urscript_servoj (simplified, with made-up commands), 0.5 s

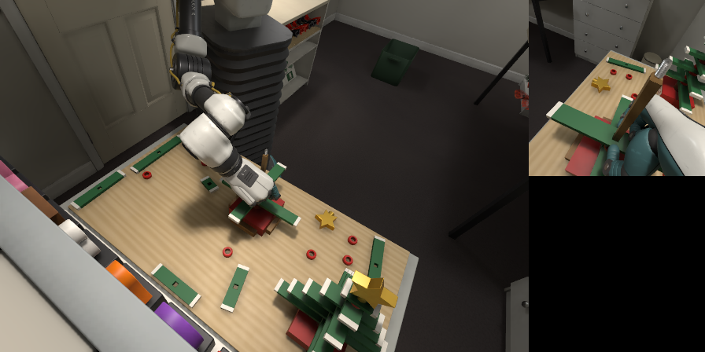R joints 40 22 70 50 -86 -19, 583 -297 110, -18 31 -93, 92 39 -5, 13, tips 17 27 107, 17 65 108, 7 45 63, -10 43 56, -22 41 51. Torso joints 363. Base. Camera 876 -555 637, -48 43 -77, 56 82 11
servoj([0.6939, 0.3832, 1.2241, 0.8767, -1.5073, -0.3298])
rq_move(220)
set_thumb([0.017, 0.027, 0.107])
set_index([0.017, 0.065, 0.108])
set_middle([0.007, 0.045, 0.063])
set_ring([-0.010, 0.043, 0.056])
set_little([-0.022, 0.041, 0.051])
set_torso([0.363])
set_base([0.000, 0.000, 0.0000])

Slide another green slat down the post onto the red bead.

servoj([0.6844, 0.3730, 1.1804, 0.8697, -1.4653, -0.3660])
rq_move(255)
set_thumb([0.018, 0.038, 0.101])
set_index([0.020, 0.052, 0.102])
set_ring([-0.011, 0.043, 0.056])
set_little([-0.021, 0.041, 0.052])
